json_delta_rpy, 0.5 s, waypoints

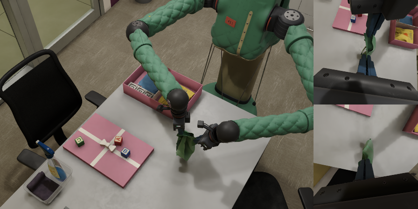R 897 93 1034, 0 14 -99, -88 -47 -6, 2. L 897 177 1032, 0 -57 -82, -100 0 0, 2. Base. Camera 1670 474 2324, -51 -34 -79, -56 83 1

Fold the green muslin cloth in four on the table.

{"right": {"position": {"x": -9.2, "y": 21.9, "z": -47.2}, "rotation": {"roll": 0.0, "pitch": -0.3, "yaw": -0.2}, "grip": 0.00}, "left": {"position": {"x": -9.3, "y": 22.3, "z": -46.7}, "rotation": {"roll": -1.1, "pitch": 0.0, "yaw": -0.2}, "grip": 0.01}, "base": {"forward": -0.1, "left": -0.2, "turn_left": 0.0}}
